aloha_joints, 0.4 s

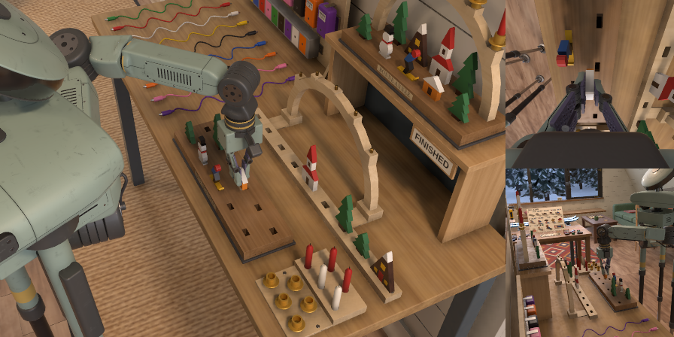R joints -62 107 77 129 70 89 44, 584 -33 101, 1 1 -100, 93 -37 1, 11. Torso joints 610. Base. Camera -88 -684 1004, 53 49 -69, 68 -73 1
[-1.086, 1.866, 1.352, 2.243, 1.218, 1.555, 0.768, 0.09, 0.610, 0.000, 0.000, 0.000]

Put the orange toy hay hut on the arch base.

[-1.114, 1.862, 1.335, 2.381, 1.204, 1.520, 0.663, 0.00, 0.610, 0.000, 0.000, 0.000]
